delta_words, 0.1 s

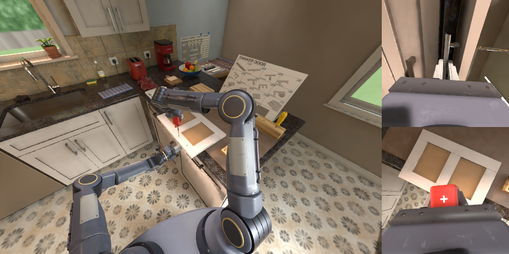R -76 478 572, 21 85 49, 92 0 -39, 42. L -57 702 521, 81 -1 59, -1 -100 -1, 11. Base. Head -19 45. Camera 1596, 0 71 71, 100 0 0

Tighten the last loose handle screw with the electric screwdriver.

R left 1 down 8 near 1 close 10 L up 1 tipaway 0 close 11 E501500
